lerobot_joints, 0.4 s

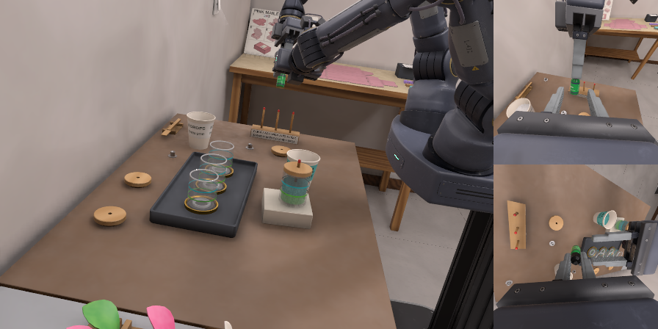R joints -39 38 -44 89 38 66 150, 502 -65 240, 0 48 -88, -26 85 46, 18. L joints 22 38 37 109 44 26 -119, 489 -8 232, 24 -85 -46, -97 -21 -11, 45. Torso joints 556. Base. Camera 485 1176 462, 6 -92 -39, -99 -12 12
{"right_j1.pos": -39.4, "right_j2.pos": 38.4, "right_j3.pos": -44.2, "right_j4.pos": 88.8, "right_j5.pos": 37.9, "right_j6.pos": 66.4, "right_j7.pos": 149.9, "right_grip.pos": 16, "left_j1.pos": 22.5, "left_j2.pos": 38.0, "left_j3.pos": 36.5, "left_j4.pos": 109.1, "left_j5.pos": 43.6, "left_j6.pos": 25.5, "left_j7.pos": -118.5, "left_grip.pos": 41, "t1.pos": 555.7, "forward.pos": 0.0, "left.pos": 0.0, "turn_left.pos": 0.0}

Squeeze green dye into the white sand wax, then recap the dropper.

{"right_j1.pos": -39.4, "right_j2.pos": 38.4, "right_j3.pos": -44.2, "right_j4.pos": 88.9, "right_j5.pos": 37.9, "right_j6.pos": 66.4, "right_j7.pos": 149.8, "right_grip.pos": 9, "left_j1.pos": 18.0, "left_j2.pos": 45.2, "left_j3.pos": 37.0, "left_j4.pos": 106.4, "left_j5.pos": 43.6, "left_j6.pos": 19.1, "left_j7.pos": -119.3, "left_grip.pos": 41, "t1.pos": 555.8, "forward.pos": 0.0, "left.pos": 0.0, "turn_left.pos": 0.0}
